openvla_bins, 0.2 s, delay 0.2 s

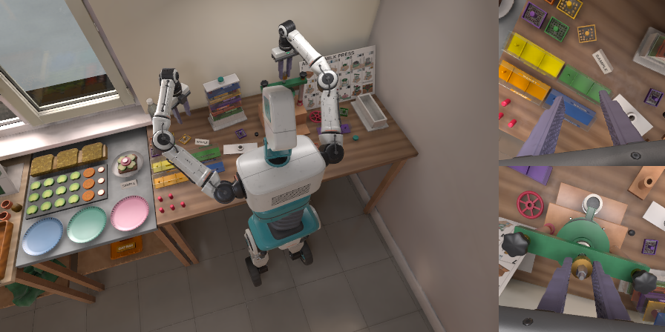R 181 -471 1534, 5 54 84, -91 37 -18, 30. L -324 -242 1468, 5 54 84, 57 -71 42, 53. Base. Camera 1391, -5 -54 -84

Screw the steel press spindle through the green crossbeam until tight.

128 130 131 128 128 128 48 128 128 128 128 128 128 105 128 128 128
